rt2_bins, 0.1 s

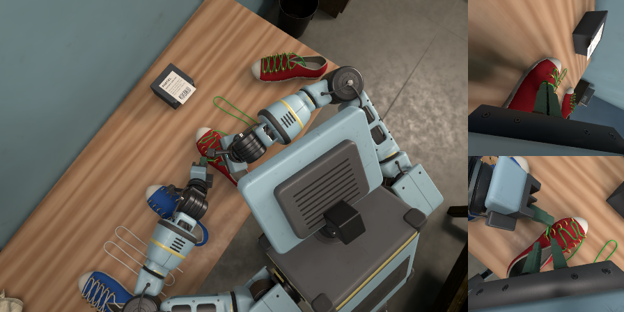R 486 86 136, 27 31 -91, 92 -37 15, 20. L 525 133 89, 52 -55 -65, 46 -46 76, 2. Base. Camera 321 182 1175, 14 -13 -98, -64 -77 1

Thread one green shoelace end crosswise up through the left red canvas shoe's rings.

0 128 128 128 129 126 128 208 126 126 128 125 129 127 254 128 128 128
